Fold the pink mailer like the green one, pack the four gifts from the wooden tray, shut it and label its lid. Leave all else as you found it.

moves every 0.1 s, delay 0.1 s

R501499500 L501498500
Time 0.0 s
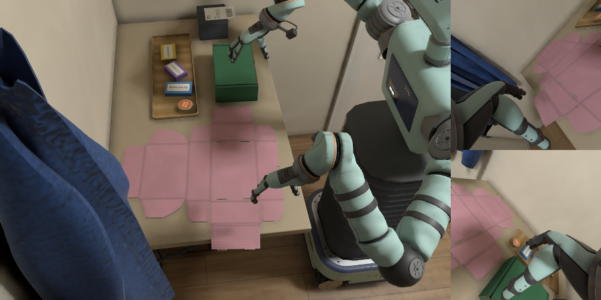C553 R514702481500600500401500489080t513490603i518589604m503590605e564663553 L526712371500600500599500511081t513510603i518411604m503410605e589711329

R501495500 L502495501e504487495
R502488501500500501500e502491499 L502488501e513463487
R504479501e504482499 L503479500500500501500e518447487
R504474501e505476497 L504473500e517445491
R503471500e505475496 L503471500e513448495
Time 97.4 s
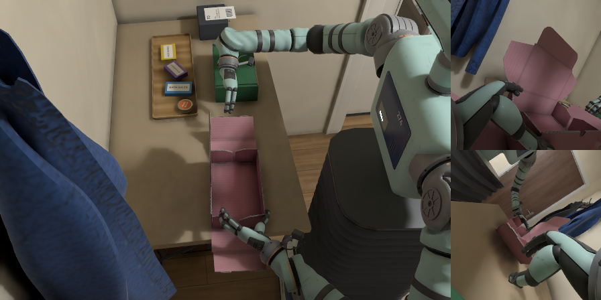C553 R499739462486588454507455411040t513512605i518564605m503565605e571713510 L509740375489523597598520506081t516520598i518401599m504401600e586718285

R501502476497499500500 Lt502499501
R501501475497500500500
R501501475495499500500 Lt501498501
R500500476491498500500 Lt500498501
R500500476490498500500m501501501 Lm491508501
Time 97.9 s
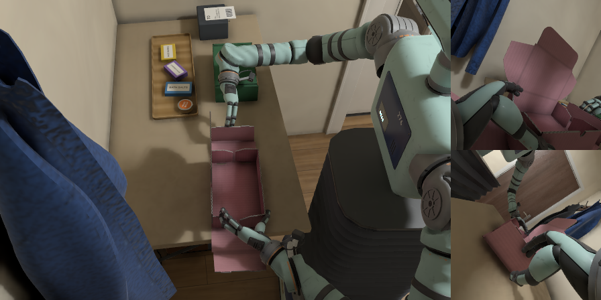C553 R499740449487583446509447416039t513513605i518565606m503565605e570718504 L509740375489522597598520506081t516521598i518401599m503401601e586718285

R500499476490498500500 Lt499497501
R501498476491499499500
R501497476494499500500
R500497475495501499500i501501500 Lt501497501
R500498475496504498500
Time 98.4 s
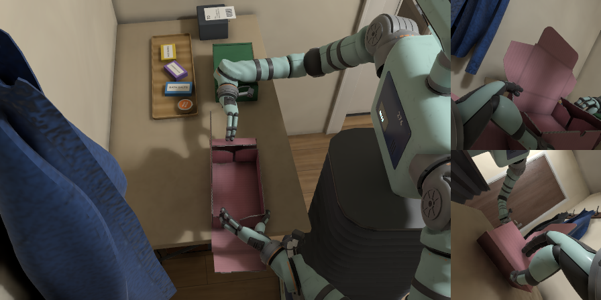C553 R499739435489574433510434426040t513513605i517565605m504566606e569724496 L509740375489523597598520506081t516520598i518401599m503402600e586718285

R501498476498507498500i500501500
R501498477501508497500
R499497480509506498500e501503496 Lt501498501
R498497484517503500500t500501500m499499499e490493503
R498498488519501501500t500503500
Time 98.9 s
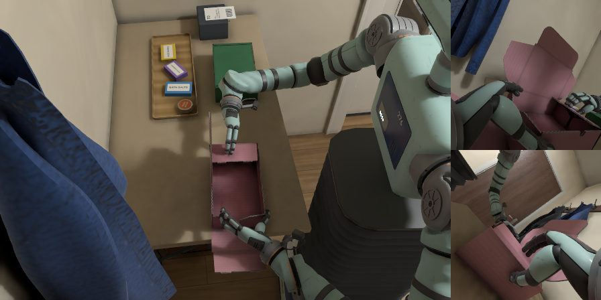C553 R499738424485578440499439421044t513510605i518567605m504566606e569725494 L509740376489523597598520506081t517519598i518401599m503402600e586718285

R497500492519500501500i500498500 Lt501499501m491507502
R498501494518500500500t500509499i500495499m500497499
R498502495518500500500m500498500
R498503496517500501500 Lt500498501
R498503496517500501500i500497500m500499500 Lt499498501
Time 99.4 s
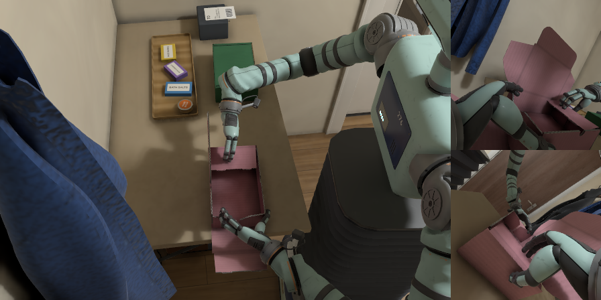C553 R498739421483594470500470405040t513511604i518565605m503564605e560718497 L509740376489522597598520506081t517520598i518401599m503401600e586718285

R497506496516500502500 Lt498498501
R495512497514500503500
R496510498509500503500t500507500i500496500m500498500
R498505499t500505500i500497500 Lt498497501m491507501
Rt500503500i500499500m500499500
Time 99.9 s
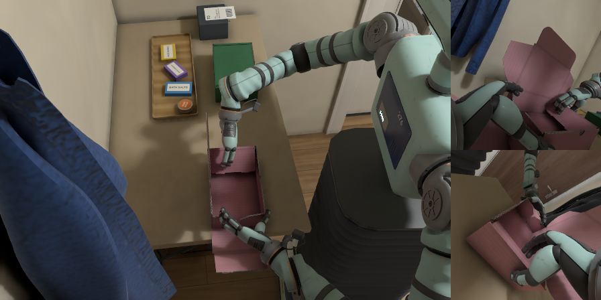C553 R496743421479597492500492400036t513514604i518562605m503562605e555714495 L509740375489522597598520506081t517521598i518401599m503401600e586718285

Rt500502500
Ri500501500 Lt499497501
R500502501496502503500t500510499i499495500m500498500 L500503500
R500504503491503507500t500512498i499494499m500497500 L500501500m491507502
R500505504488504509500t501514498i499492499m500496500 L501500499t499497501
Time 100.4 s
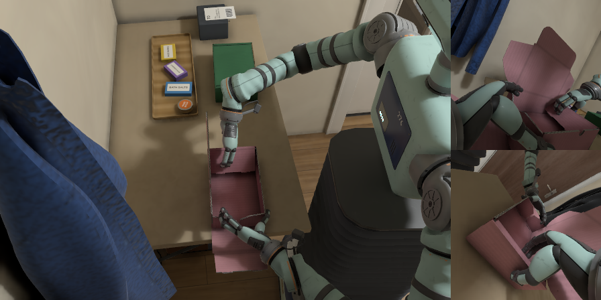C553 R496744421474596487498486401033t512516604i518561605m503561605e559718496 L509740376489523597598520506081t516520598i518401599m503401600e586718285

R500505504487504510500t501514497i500491498m500495499 L501500499t500498501
R499505504487504511500t502514497i500491498m500495499e533523495 L500500500t501498501
R500505504486504511500t502514497i500491498m500494498 Lt502498501
R500505504486505511500t503513497i500491498 Lt503498501m494506502
R500506503487505510500t503513497i500492498m500494498
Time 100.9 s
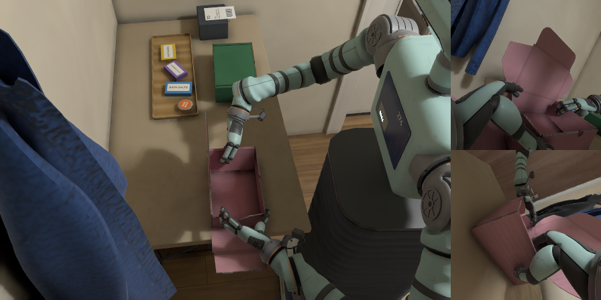C553 R495746423454583467496461408019t511524603i518555604m503557604e576728494 L509739376489523597598519506081t516519598i518401599m501402600e586718285

R500505502491503507500t504513497i500492498m500494498 Lm495505502
Ri499492498m500493498
R499502500499501501500 Lm496505501
Rt505506499i499495499m500495499 Lm496505501
Rt504501501i500498500m500497500 Lm497505501
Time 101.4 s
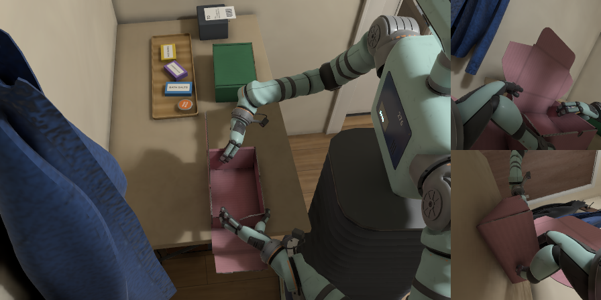C553 R495746423448576462496454412016t511526602i517554604m503557605e581731492 L509739376489523597598519506081t517519598i518401599m501402601e586718285

Rt504498501i500501500m500498499 Lt501499500m497504501
Rt504497501i500501500m500498499 L499501500m497504501
Rt503498501i500502501m500499500 L499500500m497504501
Rt502498500
Rt501498500i500502500 Lm497503501
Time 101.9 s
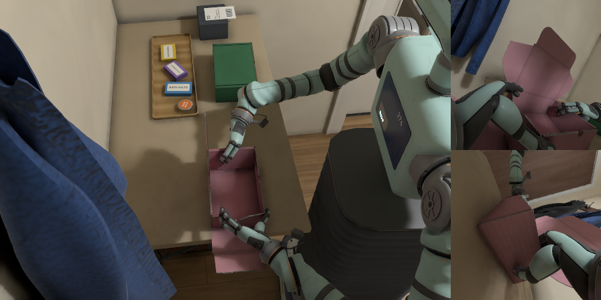C553 R495747423448576462496453412023t513522604i517557605m503558605e581731492 L509739375489523597598519506081t518519598i518401599m502403600e586718285

Lm498503501
Rt499499501m501499500 Lt500500501m498502501
Rt499502500i500499500m501498499 L500500500
Rt500506499i500496499m500496499 L500499500m498502500
Rt499500500i500500501m500499499 Lt498499500
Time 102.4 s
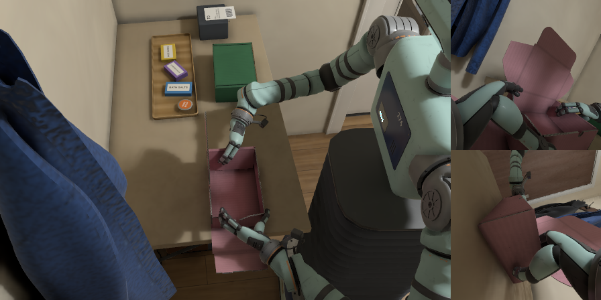C553 R495747423448576462496453412023t513522604i517557605m504559605e581731492 L508739375489522597598518506081t517520598i518401599m503402601e586718285

Rt500499501i500501501m500499500
Rt500498501i500502501 Lt497499500m498501500
Ri500501500m500499500 Lt499499501
Lm498501501
L501499500500500500500t500499500m498501501
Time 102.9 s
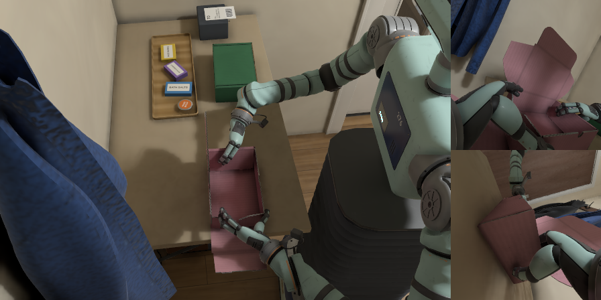C553 R495747423448576462496453412026t513520605i518559606m503560606e581731492 L508739375490522597598518507081t515520598i518401599m503402600e586718285

Rm500497500 Lt499499500m498501501
Ri500499500
Rm500497499
Rm500496499 Lt500499500m499501500
L500499501t501499500
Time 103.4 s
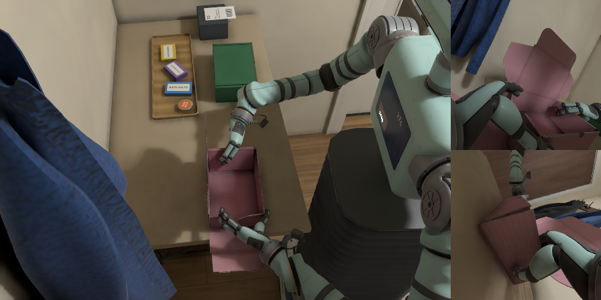C553 R495747423448576462496453412026t513520605i518559606m503559606e581731492 L509739375489522597598518506081t515520598i518401599m503402600e586718285

Rm500496499 L499498501
L499498500
L499498500t501500501m500501501
R501499500t500501499 Lt502501501
Rm500497498 Lt502501500
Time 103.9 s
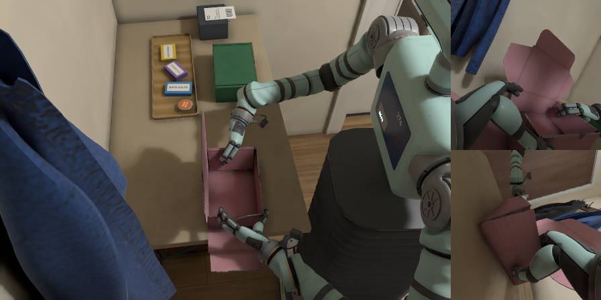C553 R495747423448576462496453412026t512520605i518558606m503558606e581731492 L508739375490522597598518506081t516520598i518401599m503401600e585718285

Lt500499500
Rt500501500i500494500m500499500 Lm499501500
R501499501501501501500t501500500m501500500 L500499501t499499500
R501499501503501502500i500496499m500501500
R501500501505501502500t501508498i500495498m500498499 L500499500t501500501
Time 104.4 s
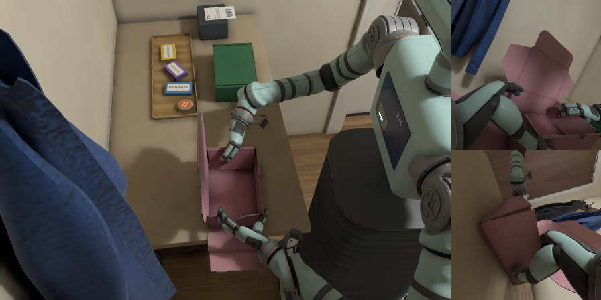C553 R495747423446577464496455411025t513519604i518555606m504558605e582732492 L508739375490522597598518506081t516520598i518401599m503401600e585718285

R500500501507501502500t501517496i500490496m500495499
R500500500507501502500t502523493i499485495m500493498 Lt501499500
R501499500505500502500t502520494 Lt499498500
R501499500503500501500t502520494i499485495m500494498 Lt498498500
R501499500501501502500 Lt499499500
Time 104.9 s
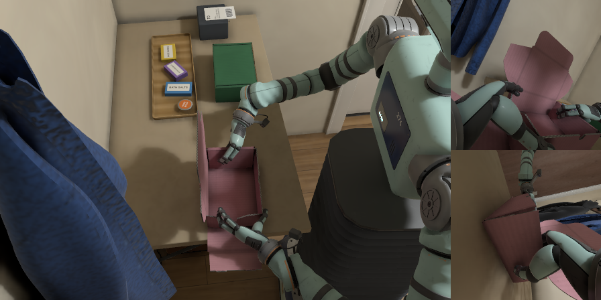C553 R495747424444578473496464407018t513524604i517554605m503556604e581731492 L507739375490522597598518506081t516520598i518401599m503401600e585718285

R501500500500502505500m501494498
R501501500500503507500 L500499500t501500500m500501500
R500502500500503507500
R499503500501502507500 Lt501500500
R499503500502502506500 L499499500t501500500
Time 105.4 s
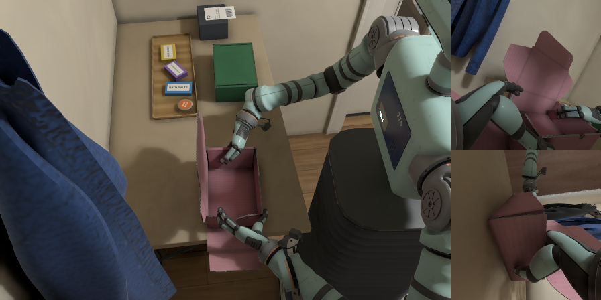C553 R495748423434571476496464407018t512524604i517554605m504556604e586734490 L507739375489522597598518506081t516519598i518401599m504402600e585717285

R499504500502502505500 Lm499500500
R499504500502502504500 Lt501500500
R498505501502501504500
R498506501503501504500
R498506501503501504500 L499499501
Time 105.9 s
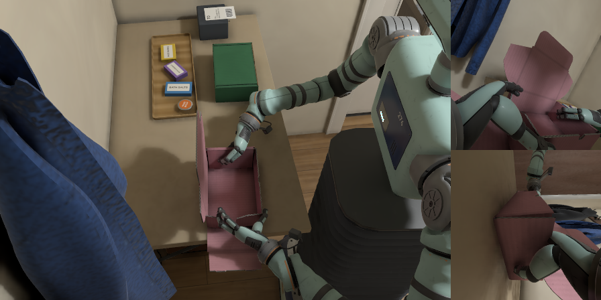C553 R495748423428567480496467406018t513525604i517554605m504556604e588735488 L507739375490522597598518506081t517520598i518401599m503401600e584717285

Lt497500501
Lt496500500
R497507501501501502500
Lt497499500
Lt498500500
Lt499500500
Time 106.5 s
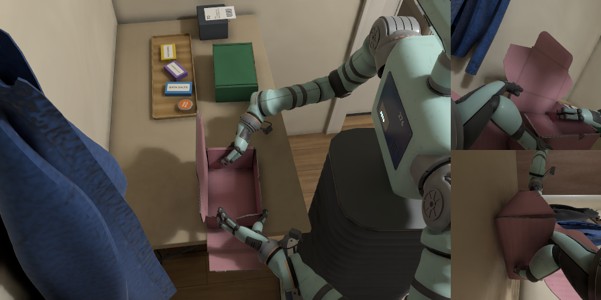C553 R495748423428567480496468405018t513525604i517554605m504556604e588735488 L507738375489522597598518507081t513520598i518401599m503401600e584717285

hold
L497500501t499500500
hold
L497500501t499500500
hold
Lt499499501
hold
R497507501501501503500
R496508501501501505500
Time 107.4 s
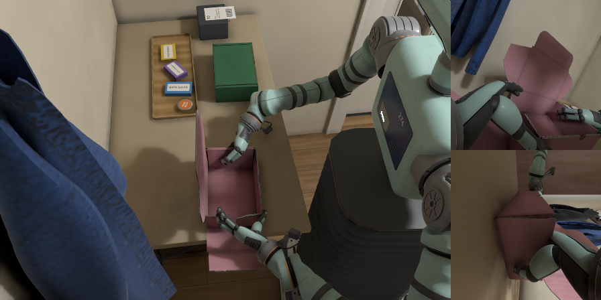C553 R495748424428566481496468405018t513525604i517554605m504556604e588735488 L507739375489522597598518506081t513521598i518401599m504401600e584717285

R496509501501501506500
Lt500498500
Lt500498500
R496509501500500504500 Lt500498500
hold
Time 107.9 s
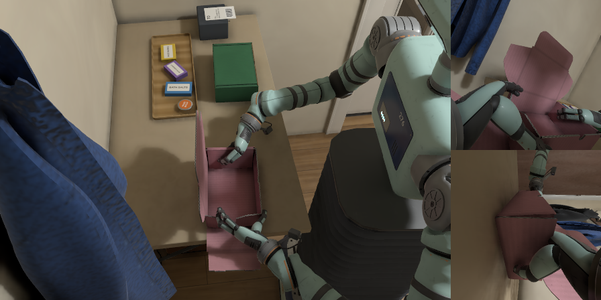C553 R494748424427565481496468405018t513525604i517554605m504556604e588735488 L507739375489522597598518506081t513519598i518401599m503401600e584717285

Lt501499501
hold
R496510500501500506500 L498500501
R496511500501500507500e508504493 Lt499498500
R495512501500501507500e508504493 Lm499500501
Lt499499500
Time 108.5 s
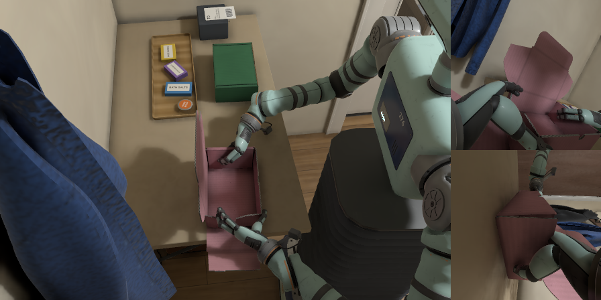C553 R494748424426565481497468405018t514525604i517554605m504556604e589735487 L507739375489522597598518506081t513519598i518401599m503401600e584717285

hold
Lt500501500
Ri500486495 Lt500501500m500501500
R497510500498498503500t500509497i500493498m500497499
R498507500495496497500t500499500i499500500m500501500 Lt500501500
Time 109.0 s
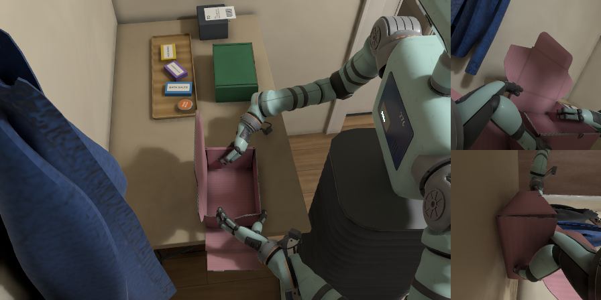C553 R494748424427566480496467406018t513524604i517554605m504556604e588735488 L507739375489522597598518506081t513519598i518401599m504401600e584717285

R498504500493496494500i500501500
R499500501492495491500t502499500i500502500m500502500
R500496501491494489500
R501494500491495488500
R502494500494496491500 Lm498501499
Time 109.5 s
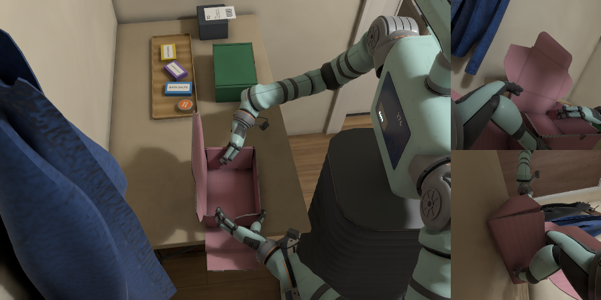C553 R494748423445576465495456411026t512520604i517558605m504559605e581730494 L506739375489523597598518506081t513520598i518401599m505401600e584717285

R502495499497498497500t502503500
Lm497501500
Rt503505499
Rt503506499i500498500
Rt503507499 Lt501499500
R501499500t502505499m499500500
Rt501511498i500494499m500498500
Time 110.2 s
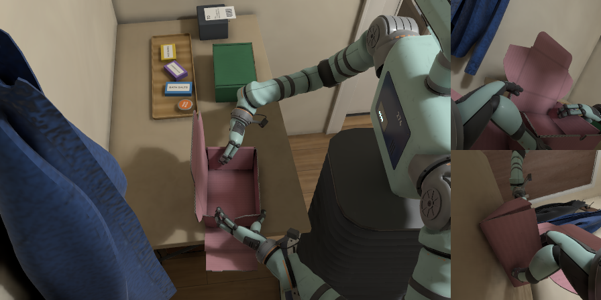C553 R495747423448576462496453412027t513519605i517558606m504559605e580730494 L506739375490523597598518506081t513520598i518401599m504401600e584717285

R501500501501501501500t501518495i500489496m500495498 L501501500t501499501
R501500501504501502500t502524493i500485495m500492498
R501499499506501502500
R501499499506501502500t502517495i500490497 Lm497502501
R501500499506501502500t502515496i499492498m500496499 Lt500499500
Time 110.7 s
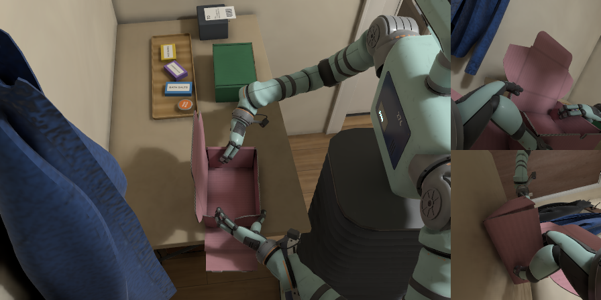C553 R495747424445577469496460408019t513523604i518554604m503556604e580729495 L506739375490523597598518506081t513520598i518401599m504401600e584717285

R501500499505500502500t502516495i499491497
R501499500
R500499500500501502500t501518494i500490497m500496499
R501500500500503505500t501519494i500489497m500495499 L500500501t501499500m497503501
R501501500501503507500 Lm496503501
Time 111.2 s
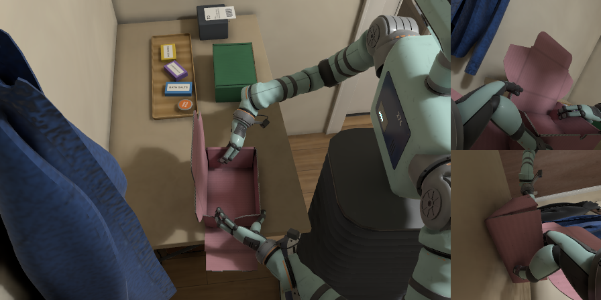C553 R495748424440576473496464407018t513524604i517554604m503555604e582730494 L506739376489523597598519506081t514520598i518401599m504401600e584717285

R500501500501503508500m500494498e511508491
R500502500501502507500 L500500500
R500502500501502506500t502519493i500488496
R499503500502502505500t502521492i500486495m501493497
R499504500503502504500 L499500500
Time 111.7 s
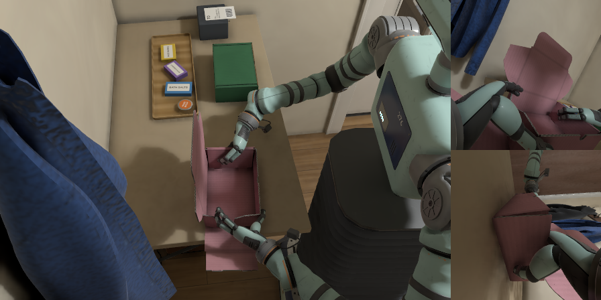C553 R494748424431568477496465406018t513524604i518554605m503555605e586733491 L506739375489523597598519506081t515519598i518401599m504401600e584717285

R499505500503501504500
R498506500503501504500 Lt500501500m496502501
R498506500503501504500 Lt501501500
hold
Lt502501500
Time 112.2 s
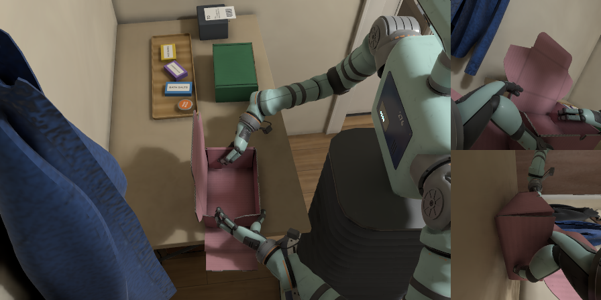C553 R494748424428567480496468405017t514524604i518554605m504555604e587734490 L506739375489523597598519506081t515520598i518401599m503401600e583717285

hold
R498506500501501503500 Lt502500500
R498507500501501504500 Lt501500500
R498508500501501506500
R497509500501501506500
Lt497499501
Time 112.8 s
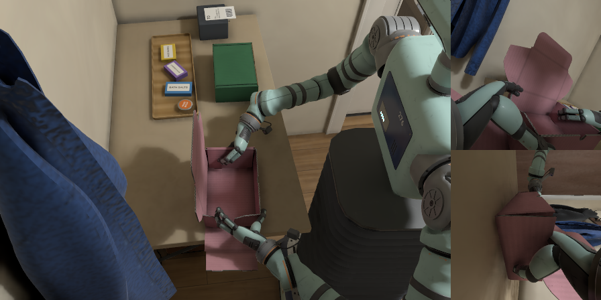C553 R494748424427566480496467406017t514524604i518553605m504555604e587734490 L506739375489523597598519506081t517520598i518401599m503401600e583717285

hold
Lt497499501
Lt498499500
R497510500501501507500 Lt498499500
R496511500501501508500 Lm497503501
R496511500502501508500
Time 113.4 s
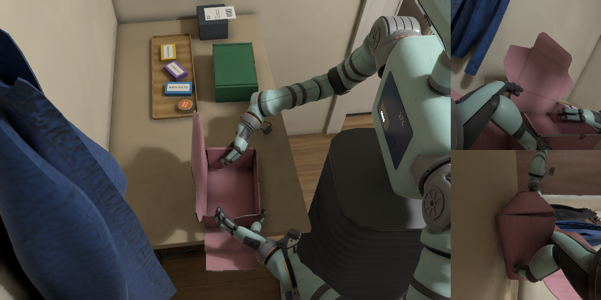C553 R494748424427565480496467406017t515524604i518553605m504555604e588734490 L506739375489523597598519506081t513519598i518401599m503401600e583717285

Lm498503500
R496512500501500507500 L498501501
hold
hold
R497511500 L498501501m498502501
R497508500500499504500t502529487i498481492m500491496 L498502501
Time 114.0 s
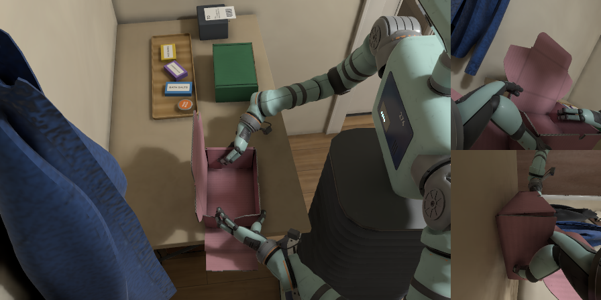C553 R494748424427565480496468405017t515524604i519554605m504555604e587734490 L507739375489522597598519506081t512519598i518401599m503402600e583717285

R498505500499498499500t502531486i498480492m500490496 L497502501
R498502500499497497500t503532485i499479491e496498503 L497502501
R498499501498497496500 L498502501
R498497501497496493500 L499502501m496502501
R498497501497496490500 Lm495502501
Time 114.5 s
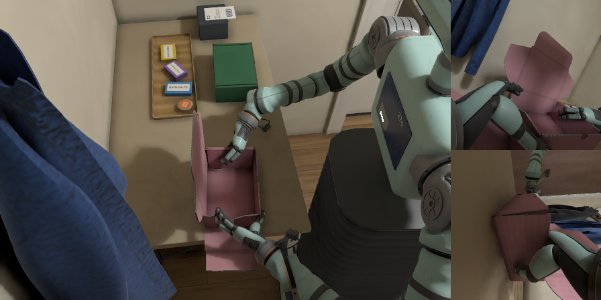C553 R494748424435572476497466406016t514525604i521553604m504554604e582731493 L506739375489523597598519506081t513520598i518401599m505402600e583717285

R499498501496497493500
R500498501494498497500 Lm494501501
R501498501493499499500
R501498501493499499500 Lm493501501
R500498501493499499500
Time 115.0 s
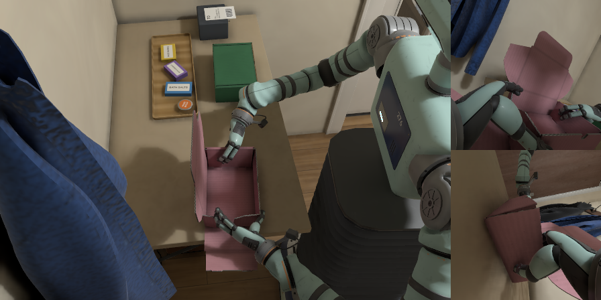C553 R494747424443575466497457410014t513525604i521551604m505554604e581730495 L506739375489523597598519506081t513520598i518401599m505401600e583717285

R500498501493499499500
Lm493503501
Lm492503500
Rt506531485i495482492m499490496 Lt498498501
hold
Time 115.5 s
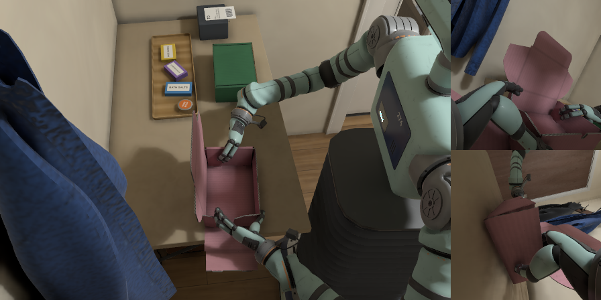C553 R494747424444573461497451413014t512526603i521550604m505554604e581730494 L506739375489523597598519506081t513520598i518401599m504401600e583717285

hold
hold
hold
R501498500
R502498500 Lt499497501
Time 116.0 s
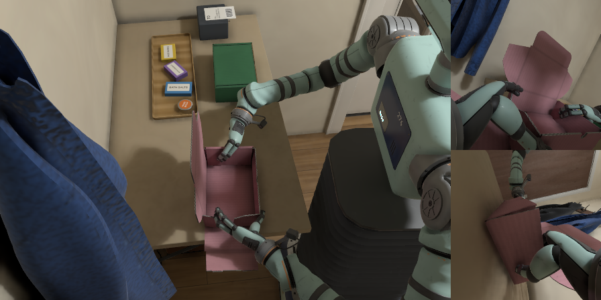C553 R494747424444573461497451413013t511526603i516551604m503554604e581730494 L506739375489523597598520507081t513520598i518401599m504401600e583717285

Lm492502501
hold
hold
R500498499500500499500t505517495i501491497m501495498 Lm492503500
R500498498501500497500t500499500i500499500m500499500 Lt499498501
R500498498502500497500i500501500m500501500
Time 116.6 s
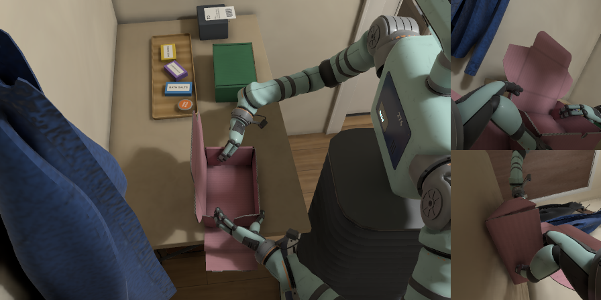C553 R494747424445574462496452412014t511526604i516551604m503554604e580729495 L506739375489523597598520507081t513519598i518401599m503401600e583717285

R500499497503500497500t500499500i499502500m500502500
R500499497507499495500t501500500i499503500m500503500
R500498497512498493500t501500499i499503500m500504500
R500498498514498492500t501501499i500502500
R500498498514498492500m500501500
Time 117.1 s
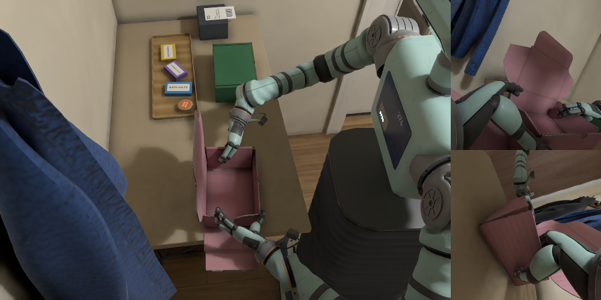C553 R494747423453584473494466406024t510520604i515556605m503558605e572724498 L506739375489523597598520507081t513520598i518401599m503402600e583717285

R500498498513498492500t501502499i500500499m500499500 Lm493502501
R499498498513498492500i500499499 Lt500497500
R500499497514499492500t501503499
R500500498515500492500t502503500i503500500m500501500 Lt500498500
R500500498515500493500t502510499i503496500m500499500 Lt502499501
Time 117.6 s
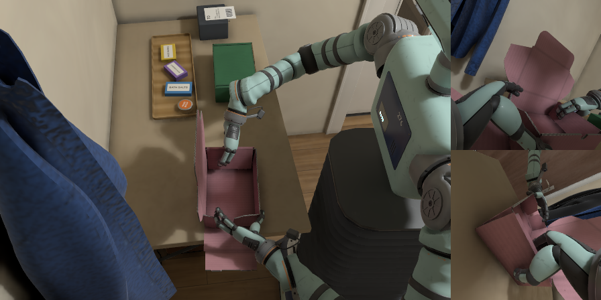C553 R495747422467594495493493400025t511520603i515557604m503557605e558716497 L506739375489523597598520507081t513518598i518401599m503402600e583717285

R500500498514500493500t503516497i502491498m501496499 Lt502500501
R500500497514500493500t502518495i500489497 Lt504501501m494502501
R500500497513500493500t502514496i500492498m500496499 Lt504500500
R501499497508500496500t501509498i500496499m500499500e488494490 Lt501500500
R501499498t500505499i500498500m500501500
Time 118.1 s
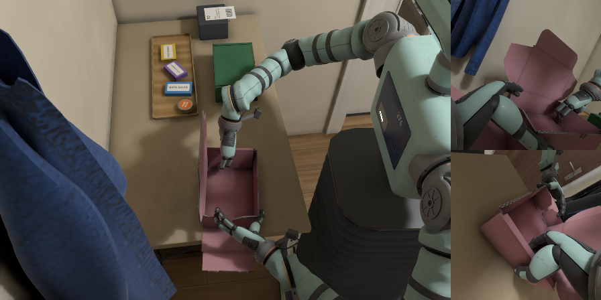C553 R495748423479596520494519402017t512524603i517553604m504554604e548709492 L506740375489523597598520506081t517519598i518401599m503402601e583717285

Rt500504500i500500501m500502501 Lm495501500
Rt500503500i500501501
Rt500502500 Lt500501500
R501499500t501510498i500496499m500498500
R502499501500501499500t502522492i500488496m500494498 Lm495501500
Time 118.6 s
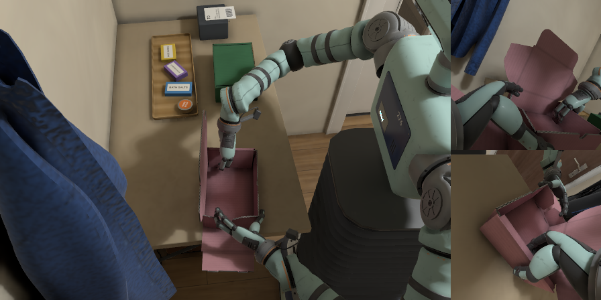C553 R495748422479596521494520402020t512522604i517555605m504556605e548709492 L506740375489523597598519506081t516519598i518401599m503402601e583717285

R503499501500502499500t504533485i499480492m500490496
R503500501500502500500i499480491 Lt499500500m496501500
R503499501500502500500t504532484i500479491m500490496
R503499501500503500500t505527487 Lm496501500
R503499501m501493498
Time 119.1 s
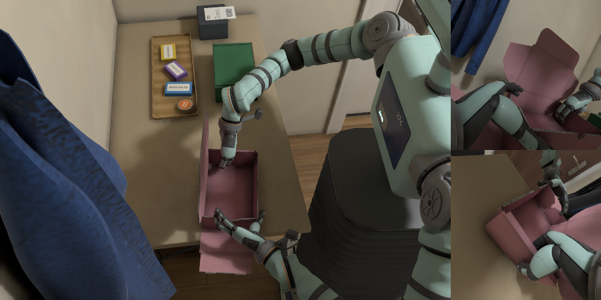C553 R496748423481596522490520403004t511532602i514548603m503549602e549710493 L506740375489523597598519506081t515520598i518401599m503401600e583717285

Rt505526487i503482493m501492498 Lm497502500
R501499501499500501500t505527485i503481492m501491497 Lt499499500
R501499501496500501500
R501499502494500501500
R501499502493500502500 Lt500499500
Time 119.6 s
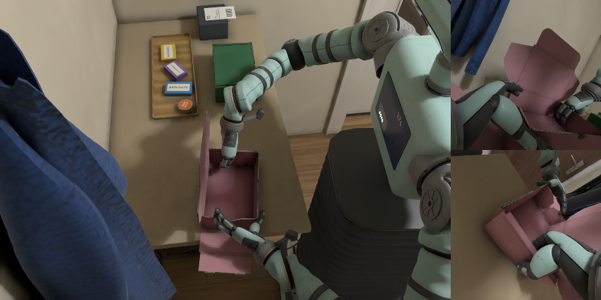C553 R496748423480596518489516402004t511532603i516548604m504548603e551711495 L506740375490523597598519506081t515520598i518401599m503401599e583717285

R501500502495500502500 Lm497503501
Lt501499500
Lt501499500
hold
hold
R501500501500500504500t504525487i500482491 L500500501m497503501
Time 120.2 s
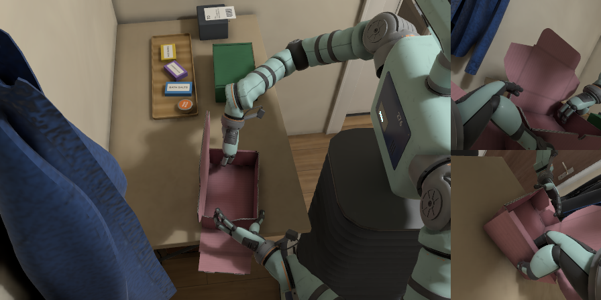C553 R496748423478597512489510401003t511532602i516548604m504549604e553712496 L506740375489523597598519506081t516519598i518401599m503401600e583717285

R502500501500500508500t504523489i500483492m500492497 L499500501t500501500
R503500501501500510500t504522490i500484493m500493497 L498500502
R502500500501500510500t503521491i499485493 Lm498502501
R502500500501500510500t503521491 L499500501
R503501500501500509500m500494497
